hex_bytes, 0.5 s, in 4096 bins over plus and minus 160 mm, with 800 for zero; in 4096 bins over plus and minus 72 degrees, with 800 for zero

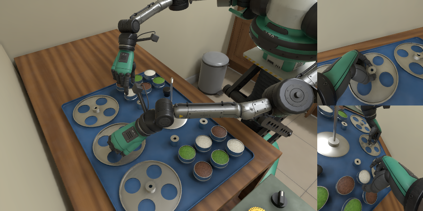R -118 517 651, 1 100 1, -22 1 -98, 42, tips 15 8 125, 15 86 125, 7 43 75, -10 40 66, -22 39 60. L -136 565 419, -29 87 41, 80 -1 60, 14, tips 15 -25 125, 16 -64 126, 6 -43 74, -10 -40 66, -22 -39 60. Camera 1410, -1 69 72, 100 1 0

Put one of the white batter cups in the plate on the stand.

8008008008008008008F08008008008008008008008008008008008008008008008EB90865A800800800FFF80F79A7E48178547E98027FF7BE8048027BB8167F27BE
